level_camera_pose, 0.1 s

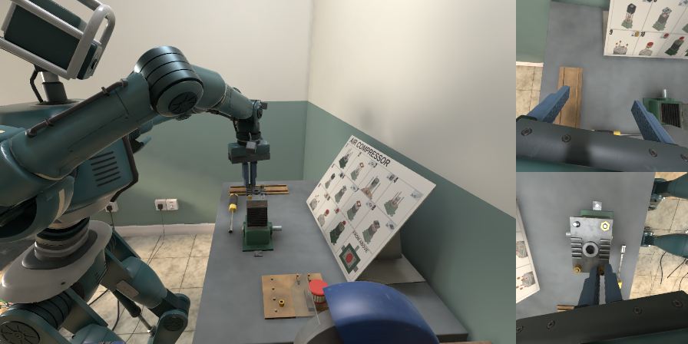R -28 320 700, 0 100 0, -95 0 -33, 9. L 11 284 909, 50 87 -6, -13 0 -99, 98. Base. Camera 497, 0 38 93, 100 1 0
R493580425500600500405500467009 L503571477550587494487500401098 B500500500

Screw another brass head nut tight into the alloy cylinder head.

R493580425500600500406500467024
